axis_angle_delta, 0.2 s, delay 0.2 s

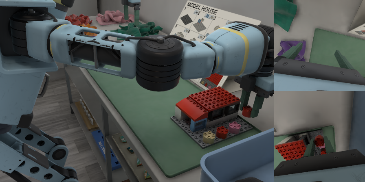R 588 -517 72, -1 0 -100, 2 -100 0, 30. L 564 241 162, 0 0 -100, 0 -100 0, 110. Base. Camera 21 -935 490, 38 78 -50, 90 -44 0

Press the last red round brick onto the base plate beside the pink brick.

right position: 0.4 -0.2 -2.8; rotation: -0.67 -0.74 0.06 0.5; gripper: 0.1
left position: 0.0 0.0 0.0
base: 0.0 0.0 0.0
